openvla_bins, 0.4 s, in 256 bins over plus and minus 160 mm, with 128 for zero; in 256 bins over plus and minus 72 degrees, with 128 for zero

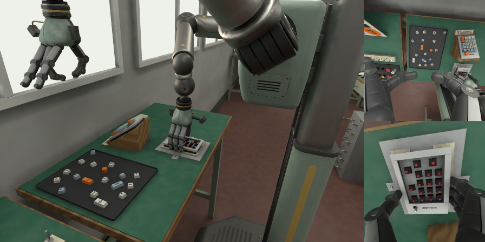R 2 78 906, -3 89 46, -42 40 -81, 96, tips 0 -56 145, 23 56 146, 0 57 146, -23 58 146. L -298 -111 581, -3 91 41, 38 -37 85, 25, tips 0 22 129, 23 -101 131, 0 -20 130, -23 -103 129. Base. Camera 479, 3 -91 -41

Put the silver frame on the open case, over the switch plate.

128 128 128 128 128 128 215 128 123 128 128 134 128 128 135 128 128 133 128 128 128 128 128 128 128 49 128 128 128 128 128 128 128 128 128 128 128 128 128 128 128
